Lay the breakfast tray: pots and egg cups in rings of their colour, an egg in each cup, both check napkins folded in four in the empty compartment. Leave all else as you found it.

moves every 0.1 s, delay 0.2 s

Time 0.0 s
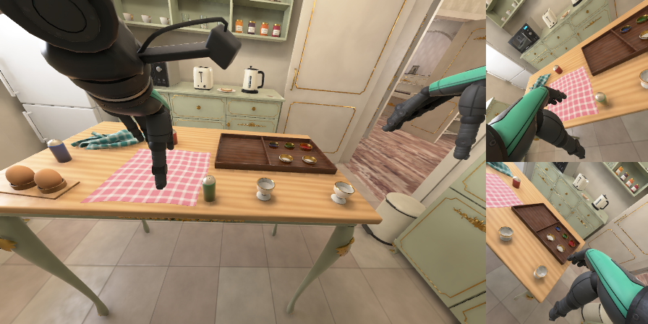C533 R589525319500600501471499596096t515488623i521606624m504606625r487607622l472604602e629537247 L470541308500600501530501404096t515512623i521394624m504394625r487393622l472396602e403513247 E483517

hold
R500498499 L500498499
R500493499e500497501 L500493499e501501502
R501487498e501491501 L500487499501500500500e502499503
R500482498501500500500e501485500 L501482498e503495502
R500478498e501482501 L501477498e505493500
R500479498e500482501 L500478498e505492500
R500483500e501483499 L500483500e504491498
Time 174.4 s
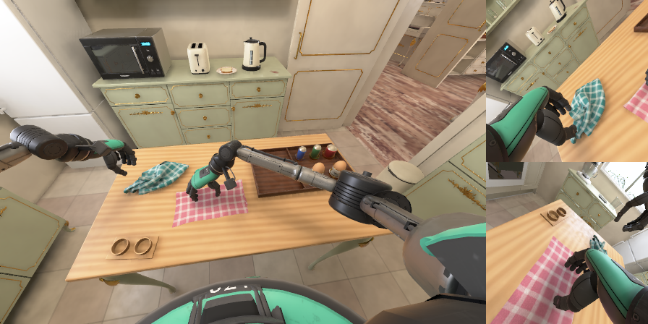C548 R470631326500600500402500480062t515508624i521585625m504585625r487586622l472588609e566578294 L405603336500600500492500400029t515475624i521431626m504431625r487430622l472428609e376546232 E492546

R501512498500500501500
R501516497
R502514498500500501500
R501509498
hold
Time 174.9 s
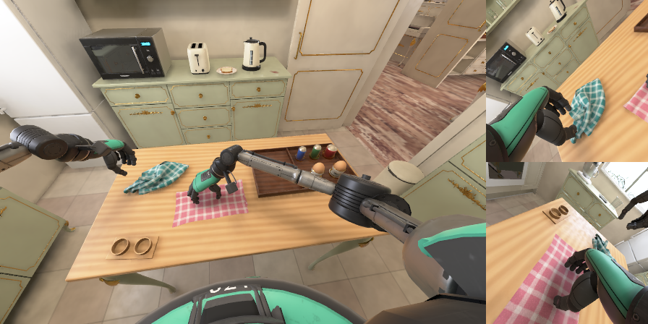C548 R470636325499600500402499480062t515508624i521585625m504585625r487586622l472588609e566580293 L405603336500600500492500400029t515475624i521431626m504431625r487430622l472428609e376546232 E492546

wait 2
R500500500
R500502500
R500503500
R500504500
hold
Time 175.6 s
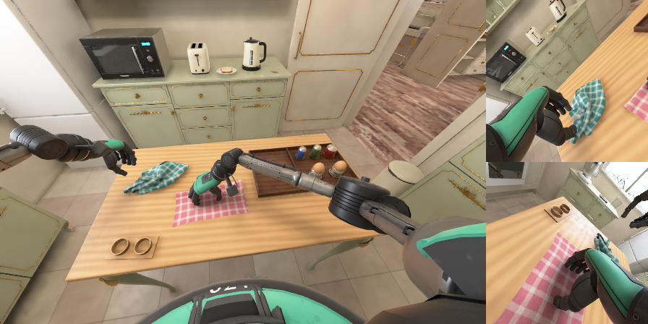C548 R470638325499600500402499480062t515508624i521585625m504585625r487586622l472588609e566581292 L405603336500600500492500400029t515475624i521431626m504431625r487430622l472428609e376546232 E492546

hold
hold
Rt499501500
Rt499502500m500501500
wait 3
R500504500500500499500
R500504500500500498500t499502500
hold
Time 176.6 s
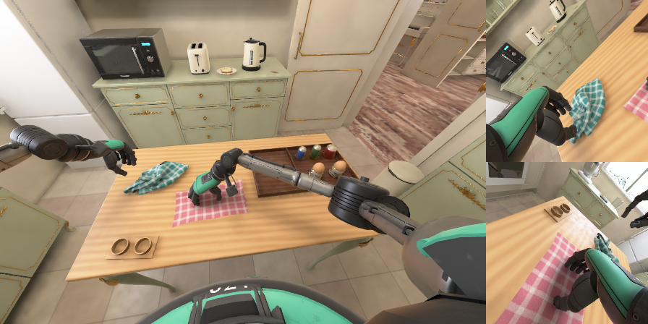C548 R470638325499600500402499480062t515508624i521585625m504585625r487586622l472588609e565581292 L405603336500600500492500400029t515475624i521431626m504431625r487430622l472428609e376546232 E492546

hold
Rt501500500
Ri500501500m500502501
hold
R501504499
Rt500499500
hold
Rt500503500i500499500m500500501r500495500l500495500
Rt501511500i500495500m500498500r500494500l500494500
Rt501518499i500491500m500496500
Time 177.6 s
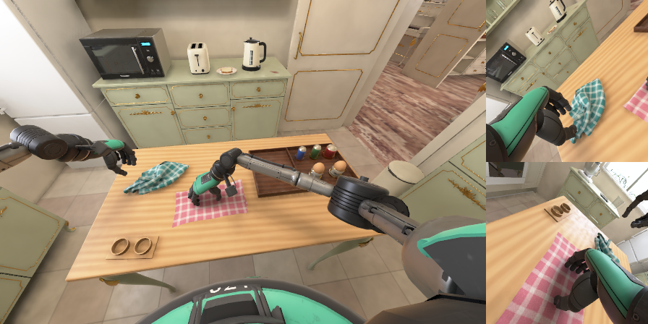C548 R470638325500600501402500480061t515508624i521585625m504585625r487586622l472588609e565581292 L405603336500600500492500400029t515475624i521431626m504431625r487430622l472428609e376546232 E492546

Rt501518498i500490500m500494500r500497500l500497500
R501504500t501517497i500490499m500493499r500496500l500496500
Rt500508499i500491499m500493500r500493500l500493500
Rt500502500i500494499l500495500
Rt500494501i500499500m500499500r500499500l500499500
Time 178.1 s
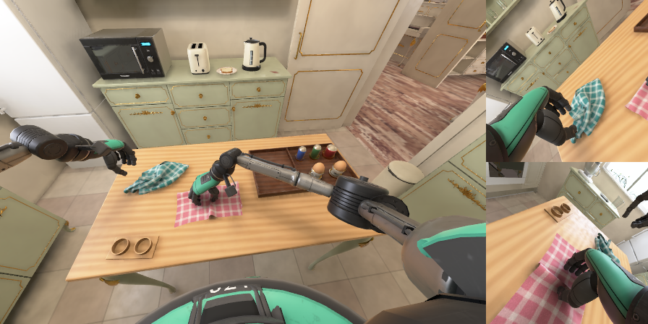C548 R469638325500600500402500480032t516530622i521575625m504578624r487578622l473579609e565581293 L405603336500600500492500400029t515475624i521431626m504431625r487430622l472428609e376546232 E492546

Rt499488502i500504501m500502501r500503500l500504500
Rt499487502i500505501r500504500
Rt499488501i500505501m500502501
Rt500490501i500505501m500502501
Rm500502501
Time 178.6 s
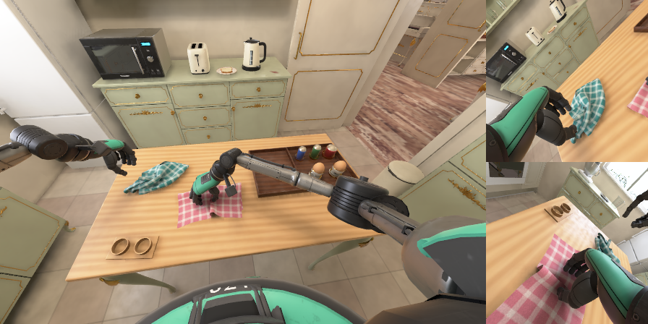C548 R470638325500600500402500480037t515522624i521574625m504576625r487576622l472579609e565581293 L405603336500600500492500400029t515475624i521431626m504431625r487430622l472428609e376546232 E492546

Rt500495501
Rt500504500i500499500m500499500r500495500l500495500
Rt501512498i500495499m500498499r500493500l500493500
Rt501519497i500491499m500496499
Rt502520496i500490498m500495499
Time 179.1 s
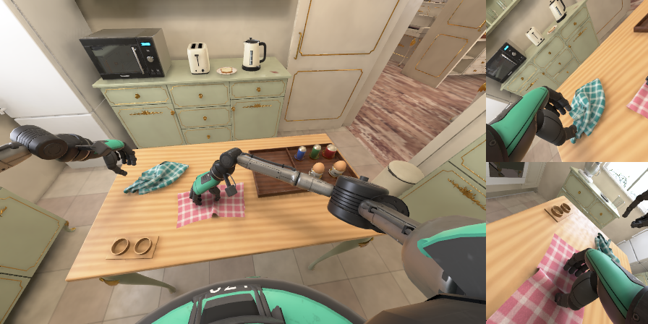C548 R470638325500600500402500480048t515513625i521576626m504576625r487577622l472578609e565581293 L405603336500600500492500400029t515475624i521431626m504431625r487430622l472428609e376546232 E492546

Rt501516497i500490499m500495500r500498500l500498500
Rt501508498m500495500r500496500l500496500
Rt500504499i500495499m500496500r500495500l500495500
Rt500500501i500497500m500496500r500495500l500495500
R502504500t499496502i500499501m500498501r500496500l500496500
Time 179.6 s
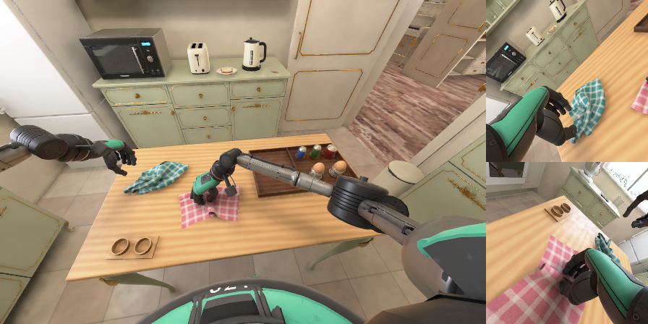C548 R470638325500600500402500480014t516538621i521564624m504569624r487568622l472570609e565581292 L405603336500600500492500400029t515475624i521431626m504431625r487430622l472428609e376546232 E492546

Rt499494502i500501501r500497500l500497500
Rt499495502i500501501r500497500l500497500
Rt499496502r500497500l500497500
Rr500499500l500499500
Rt500495501i500503501r500502500l500502500
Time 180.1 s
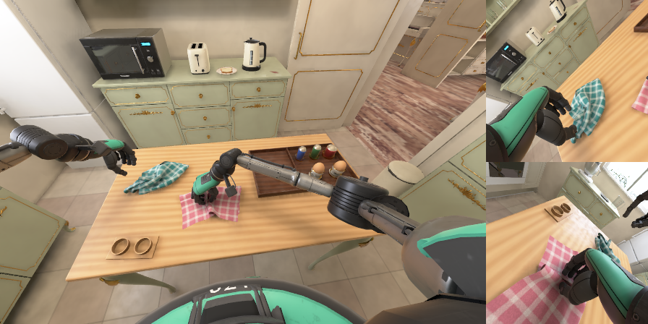C548 R470638325500600500402500480015t516534622i521563624m504566624r487563622l472565609e565581293 L405603336500600500492500400029t515475624i521431626m504431625r487430622l472428609e376546232 E492546

Ri500502501m500499501r500504500l500504500
Rt499494502i500503501
Rt500499502i500500501m500496501r500499500l501500500
Rt500505500i500498500m500499500r500495500l500496500
R501504501t501513496i500493498m500497499r500494500l500494500
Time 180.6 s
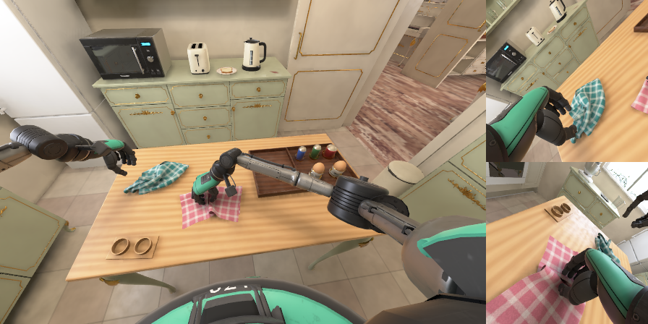C548 R469638325500600500402500480017t515531624i521563625m504565625r487565622l472567609e565581293 L405603336500600500492500400029t515475624i521431626m504431625r487430622l472428609e376546232 E492546

Rt501515495i500491497m500496498r500495500l500494500
Rt501515495i500491498m500495499
R501503500i500494498
Rt501509497i500494499r500499500
Rt501510496i499493498m500498499r500498500l500499500
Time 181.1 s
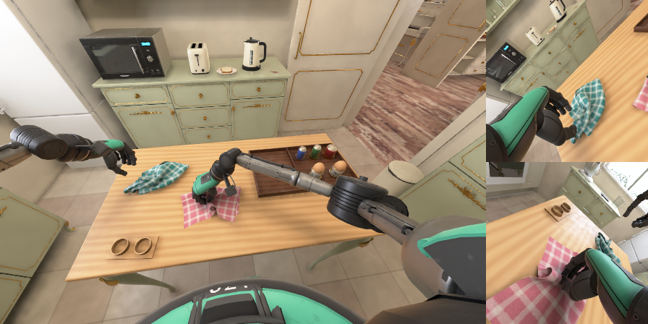C548 R470638325501600500402501480000t516543621i521557624m504559624r487558622l472559609e565581293 L405603336500600500492500400029t515475624i521431626m504431625r487430622l472428609e376546232 E492546

R501504500l500498500
Rt501511496i499492497m500497499r500498500
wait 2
Rr500499500l500499500
R500497500i500491497
R501491500
R501484501m500498499
R501480500r500499500
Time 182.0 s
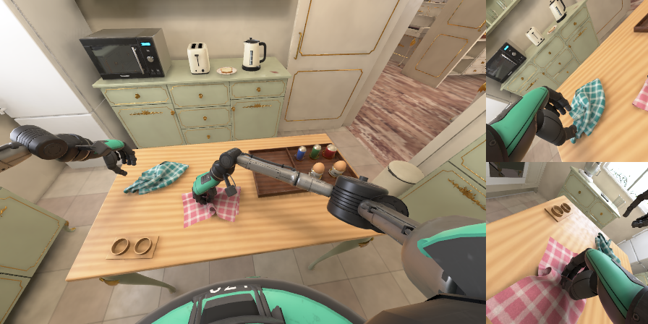C548 R470638325501600500402501480000t516544622i520558624m504558624r487555622l472557609e565581293 L405603336500600500492500400029t515475624i521431626m504431625r487430622l472428609e376546232 E492546

R501483500t501511495
R500490500m500498500
R500497500
hold
Rm500498499l500499500
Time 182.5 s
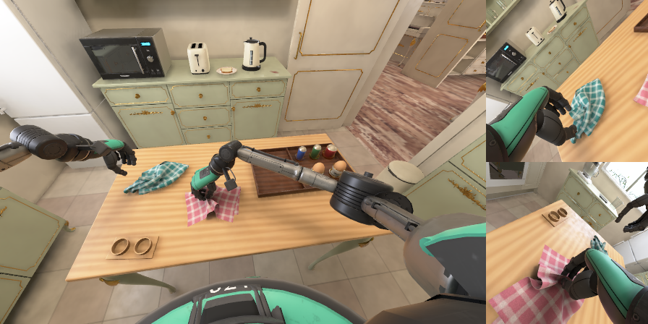C548 R470630325501600500402501480000t516544622i521558625m504557624r487554622l472556609e566579294 L405603336500600500492500400029t515475624i521431626m504431625r487430622l472428609e376546232 E492546

R501495500i499490497
R502485500
R504472500
R505460500t501512495m500498499
R507454500r500499500
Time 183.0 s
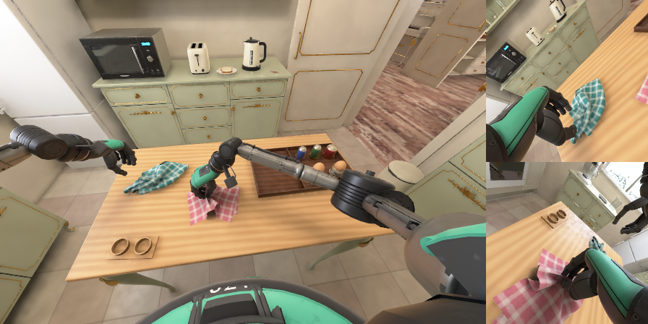C548 R471625325501600500402501480000t516544622i520558625m504557624r487554622l472555609e568577295 L405603336500600500492500400029t515475624i521431626m504431625r487430622l472428609e376546232 E492546

R509453500499501500500
R513460500499504500500i500490496
R518472500500509500500
R523484499500514499500e527493496
R526493499499518499500
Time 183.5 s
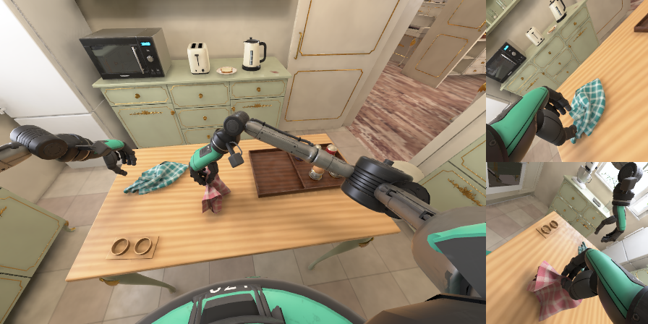C548 R475605325500600500401500484000t516544622i521557625m504556623r487553622l472555609e572572298 L405603336500600500492500400029t515475624i521431626m504431625r487430622l472428609e376546232 E492546

R528498499500520500500
R529501499500521500500
R530502499500520500500
R529502500500520500500
R529502499500520500500
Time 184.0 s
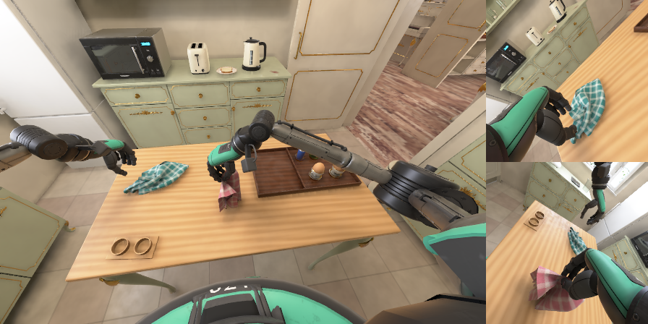C548 R489602324501600500401501517000t515544622i521557625m504556623r487553622l472555609e588570293 L405603336500600500492500400029t515475624i521431626m504431625r487430622l472428609e376546232 E492546

R529501499500521500500
R530501499499521499500
R530502499499520499500
R530502500500520499500
R529502499500520500500
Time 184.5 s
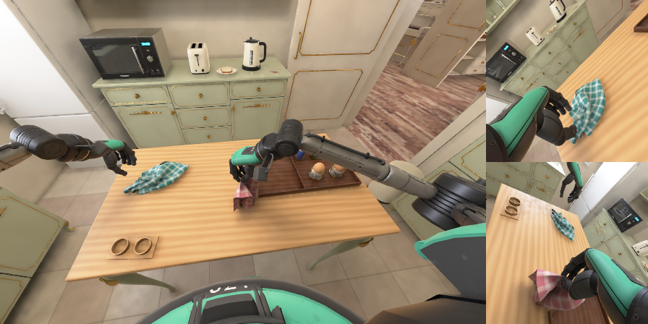C548 R506603324500600499416501554000t515544622i521557625m504556623r487553622l472555609e604568281 L405603336500600500492500400029t515475624i521431626m504431625r487430622l472428609e376546232 E492546

R529501499500520500500
R530501499500520499500
R530501500500521499500
R529502499500521500500
R529502499500520500500
